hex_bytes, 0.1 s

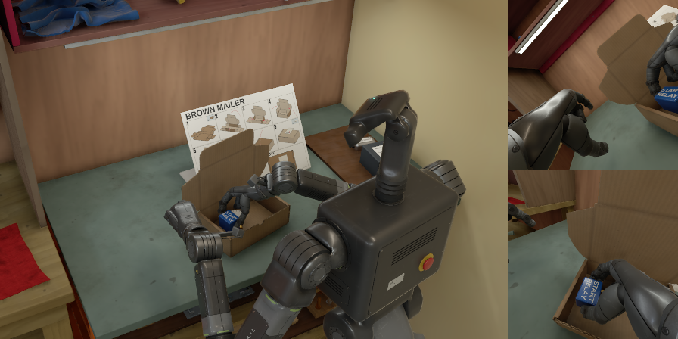R -39 1166 1329, -37 87 -33, -67 0 74, 44, tips 15 15 124, 24 74 125, 7 74 125, -10 42 56, -22 42 51. L -167 1091 1227, -31 78 54, 30 62 -73, 49, tips 15 -3 125, 15 -91 125, 7 -44 74, -10 -40 65, -21 -39 59. Base. Camera 2097, 2 59 80, 100 -3 0

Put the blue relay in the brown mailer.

7B37F7885800800800B0D8008008008008008008008008008008008008008008008048007FE8008008007D8800800800800800800800800800800800800800800800800800800
